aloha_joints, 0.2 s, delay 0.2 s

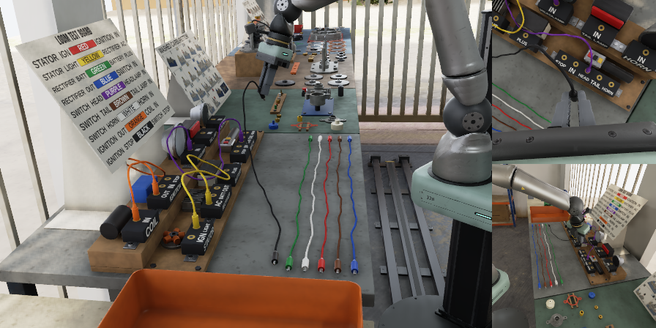R joints 50 12 -12 100 21 55 -55, 348 -424 188, 35 -10 -93, -28 -96 0, 10. Torso joints 425. Base. Camera 1241 560 527, -59 -71 -39, -75 65 -5
[0.865, 0.204, -0.216, 1.737, 0.375, 0.968, -0.966, 0.10, 0.425, 0.000, 0.000, 0.000]

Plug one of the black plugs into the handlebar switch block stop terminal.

[0.767, 0.195, -0.199, 1.851, 0.445, 0.622, -0.721, 0.00, 0.424, 0.000, 0.000, 0.000]
